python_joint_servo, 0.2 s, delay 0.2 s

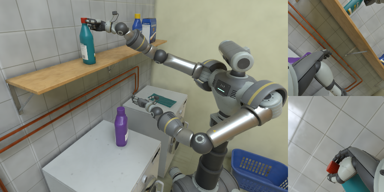R joints 104 42 -60 49 27 -37 130, 751 -461 840, 95 27 16, 28 -96 -1, 37, tips 13 13 104, 20 62 106, 5 62 106, -8 36 47, -18 35 43. L joints 59 0 -82 80 -124 0 -87, 443 -329 388, -42 -91 3, -91 42 1, 81, tips 13 31 89, 18 -110 89, 3 -111 91, -10 -111 88, -26 -105 71. Torso joints 420. Camera 788 597 910, -31 -83 -47, -94 34 3
right.servo_j([1.819, 0.739, -1.041, 0.859, 0.464, -0.641, 2.271])
right.gripper.move(0.037)
right.move_thumb(0.013, 0.013, 0.104)
right.move_index(0.020, 0.062, 0.106)
right.move_middle(0.005, 0.062, 0.106)
right.move_ring(-0.008, 0.036, 0.047)
right.move_little(-0.018, 0.035, 0.043)
left.servo_j([1.026, 0.000, -1.432, 1.405, -2.165, 0.008, -1.520])
left.gripper.move(0.081)
left.move_thumb(0.013, 0.031, 0.089)
left.move_index(0.018, -0.110, 0.089)
left.move_middle(0.003, -0.111, 0.091)
left.move_ring(-0.010, -0.111, 0.088)
left.move_little(-0.026, -0.105, 0.071)
torso.move(0.420)

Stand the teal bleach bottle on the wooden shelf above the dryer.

right.servo_j([1.819, 0.739, -1.041, 0.860, 0.464, -0.642, 2.271])
right.gripper.move(0.053)
right.move_thumb(0.013, 0.007, 0.104)
right.move_index(0.020, 0.072, 0.105)
right.move_middle(0.005, 0.072, 0.105)
right.move_ring(-0.008, 0.034, 0.055)
right.move_little(-0.017, 0.032, 0.048)
left.gripper.move(0.080)
left.move_thumb(0.013, 0.032, 0.089)
left.move_little(-0.026, -0.105, 0.069)
